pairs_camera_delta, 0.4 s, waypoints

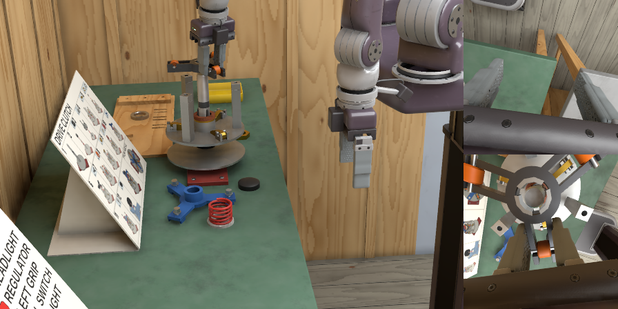R -49 -208 1848, -5 84 54, 85 -25 47, 31. L 218 24 1374, 3 91 42, 9 42 -90, 94. Base. Camera 856, -3 -91 -42

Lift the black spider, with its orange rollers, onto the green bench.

R: position x=-10 y=-48 z=+78 rotation rx=+0.3 ry=+10.0 rz=+4.4 grip=-10 | L: position x=+0 y=+0 z=+0 rotation rx=-0.1 ry=+0.0 rz=+0.1 | base forward=+0 left=+0 turn_left=+0.0
